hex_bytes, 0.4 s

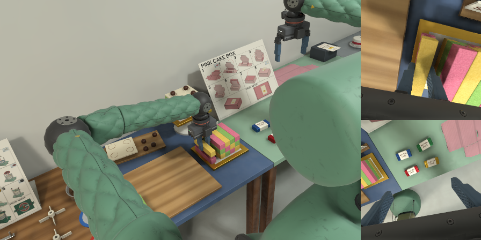R 374 499 1074, -1 100 0, 93 0 36, 110. L 1 792 918, 0 100 -1, 85 0 53, 24. Camera 1642, -7 58 81, 99 12 0

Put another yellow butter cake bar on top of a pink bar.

7FD8007FC8008008000007F880486D8097F5800BAE
